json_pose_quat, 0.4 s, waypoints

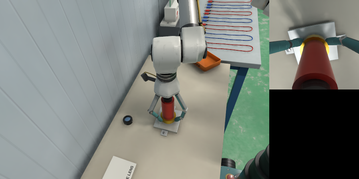R 401 -36 32, 0 0 -100, -71 -71 0, 49, tips 0 -30 198, 27 16 199, -28 16 199. Camera 308 371 614, 32 -63 -71, -94 -31 -15
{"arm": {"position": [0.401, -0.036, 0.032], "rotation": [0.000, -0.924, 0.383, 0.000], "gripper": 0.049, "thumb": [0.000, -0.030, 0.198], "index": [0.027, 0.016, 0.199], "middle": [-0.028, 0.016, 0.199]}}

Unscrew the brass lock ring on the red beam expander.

{"arm": {"position": [0.400, -0.036, 0.033], "rotation": [0.000, -0.998, 0.056, 0.000], "gripper": 0.034, "thumb": [0.000, 0.000, 0.188], "index": [-0.015, -0.007, 0.182], "middle": [0.016, -0.007, 0.180]}}
